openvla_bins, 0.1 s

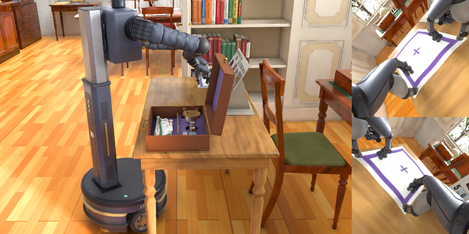R 175 -226 2374, 2 92 38, 96 -13 25, 40, tips 15 20 124, 24 74 125, 7 74 125, -10 40 66, -22 39 60. L 175 -293 2535, 1 92 39, -95 -11 29, 40, tips 15 -20 125, 24 -74 125, 7 -74 125, -10 -40 66, -21 -39 60. Base. Camera 742, -2 -92 -39

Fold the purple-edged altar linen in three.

128 128 128 128 128 128 106 128 128 128 128 128 128 128 128 128 128 128 128 128 128 128 128 128 128 128 128 128 105 128 128 128 128 128 128 128 128 128 128 128 128 128 128 128 128 128 128
